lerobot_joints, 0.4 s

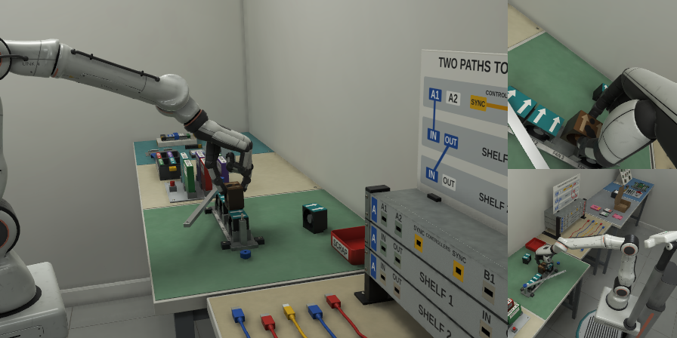R joints -4 1 111 -28 36 20, 646 24 127, 4 0 -100, 98 -21 4, 19, tips 22 38 176, 23 92 178, 9 63 90, -14 59 81, -31 59 73. Torso joints 407. Base. Camera 120 -1239 530, 41 88 -25, 90 -43 -4
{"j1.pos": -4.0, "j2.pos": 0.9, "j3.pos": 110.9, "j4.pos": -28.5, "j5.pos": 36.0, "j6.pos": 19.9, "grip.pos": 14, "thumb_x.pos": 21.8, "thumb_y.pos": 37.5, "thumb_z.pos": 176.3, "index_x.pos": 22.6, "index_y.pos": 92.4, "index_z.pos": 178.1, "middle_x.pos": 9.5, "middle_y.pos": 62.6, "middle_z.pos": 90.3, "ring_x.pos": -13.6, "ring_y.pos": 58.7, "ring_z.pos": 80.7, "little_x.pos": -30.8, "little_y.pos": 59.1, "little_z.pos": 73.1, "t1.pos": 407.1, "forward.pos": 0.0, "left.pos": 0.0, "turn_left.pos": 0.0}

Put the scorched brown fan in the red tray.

{"j1.pos": 5.2, "j2.pos": 8.7, "j3.pos": 99.1, "j4.pos": -17.1, "j5.pos": 38.6, "j6.pos": 1.3, "grip.pos": 3, "thumb_x.pos": 23.7, "thumb_y.pos": 60.6, "thumb_z.pos": 169.4, "index_x.pos": 25.7, "index_y.pos": 68.4, "index_z.pos": 170.8, "middle_x.pos": 9.5, "middle_y.pos": 64.5, "middle_z.pos": 88.6, "ring_x.pos": -14.6, "ring_y.pos": 60.6, "ring_z.pos": 79.0, "little_x.pos": -30.3, "little_y.pos": 59.1, "little_z.pos": 73.0, "t1.pos": 407.1, "forward.pos": 0.0, "left.pos": 0.0, "turn_left.pos": 0.0}
